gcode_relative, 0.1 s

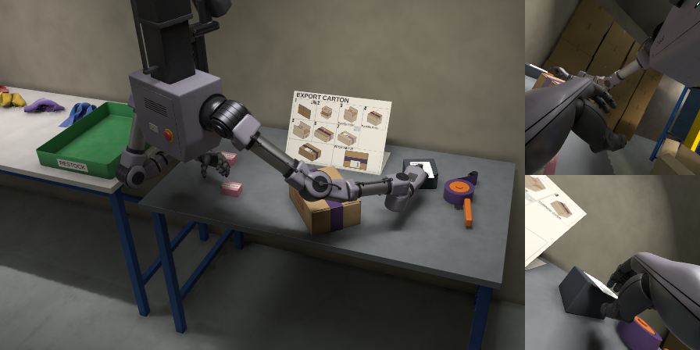R 636 -549 860, 75 14 -64, 63 12 77, 30, tips 15 24 124, 22 69 125, 5 69 125, -11 40 66, -27 38 60. L 112 14 920, -74 -64 -19, -53 73 -43, 51, tips 15 -14 124, 23 -79 125, 5 -80 125, -14 -80 122, -35 -80 109. Base. Camera -964 -1469 2043, 57 63 -54, 71 -70 -7

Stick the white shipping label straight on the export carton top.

T1 G91 G1 X6.1 Y1.8 Z0.4
T2 G91 G1 X0.0 Y0.0 Z0.0 A0.0 B0.0 C0.0 S50.9
